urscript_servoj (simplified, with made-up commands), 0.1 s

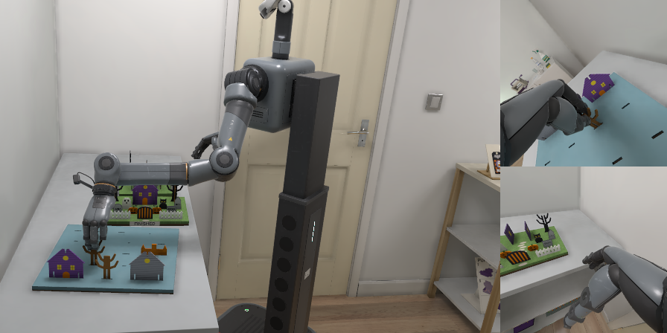R joints 26 71 -59 114 -135 27 -108, 430 -109 77, -10 52 -85, 99 2 -10, 96, tips 17 -13 122, 29 106 123, 6 107 125, -18 107 121. L joints -18 34 36 81 -1 -85 87, 168 771 81, -2 3 -100, 57 -82 -4, 0, tips 16 -40 123, 24 -54 125, 6 -53 124, -13 -40 60. Torso joints 809. Base. Camera -810 1639 764, 47 -82 -32, -85 -52 9
right: servoj([0.4519, 1.2479, -1.0308, 1.9925, -2.3576, 0.4678, -1.8800])
right: rq_move(0)
right: set_thumb([0.017, -0.013, 0.122])
right: set_index([0.029, 0.106, 0.123])
right: set_middle([0.006, 0.107, 0.125])
right: set_ring([-0.018, 0.107, 0.121])
left: servoj([-0.3214, 0.5977, 0.6350, 1.4136, -0.0119, -1.4761, 1.5154])
left: rq_move(255)
left: set_thumb([0.016, -0.040, 0.123])
left: set_index([0.024, -0.054, 0.125])
left: set_middle([0.006, -0.053, 0.124])
left: set_ring([-0.013, -0.040, 0.060])
set_torso([0.809])
set_base([0.000, 0.000, 0.0000])

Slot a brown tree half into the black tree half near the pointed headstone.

right: servoj([0.4519, 1.2491, -1.0316, 1.9917, -2.3561, 0.4653, -1.8812])
left: servoj([-0.3308, 0.5947, 0.6586, 1.4936, -0.0030, -1.5374, 1.4902])
left: set_thumb([0.021, -0.067, 0.110])
left: set_index([0.023, -0.036, 0.117])
left: set_middle([0.006, -0.041, 0.117])
left: set_ring([-0.013, -0.040, 0.059])
set_base([0.000, 0.000, 0.0001])
